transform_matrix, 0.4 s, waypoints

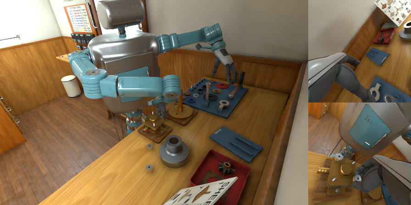R 414 33 938, 1 0 -100, -98 20 -1, 16, tips 15 30 124, 24 61 125, 6 61 125. L 445 357 1051, 0 0 -100, -100 0 0, 96, tips 15 12 123, 24 -106 124, 6 -106 125. Base. Camera 959 -231 1397, -78 33 -54, 44 89 -9
right matrix: -0.204 -0.979 0.006 0.414 -0.979 0.204 -0.004 0.033 0.003 -0.007 -1.000 0.938; gripper: 0.016; thumb: 0.015 0.030 0.124; index: 0.024 0.061 0.125; middle: 0.006 0.061 0.125
left matrix: -0.005 -1.000 -0.002 0.445 -1.000 0.005 -0.004 0.357 0.004 0.002 -1.000 1.051; gripper: 0.096; thumb: 0.015 0.012 0.123; index: 0.024 -0.106 0.124; middle: 0.006 -0.106 0.125
base: 0.000 0.000 0.000

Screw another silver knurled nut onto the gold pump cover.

right matrix: -0.321 -0.947 0.004 0.412 -0.947 0.321 0.002 0.033 -0.004 -0.003 -1.000 0.941; gripper: 0.020; thumb: 0.016 0.027 0.125; index: 0.024 0.063 0.125; middle: 0.006 0.062 0.125
left matrix: -0.004 -1.000 -0.002 0.444 -1.000 0.005 -0.003 0.357 0.003 0.002 -1.000 1.052; index: 0.024 -0.105 0.124
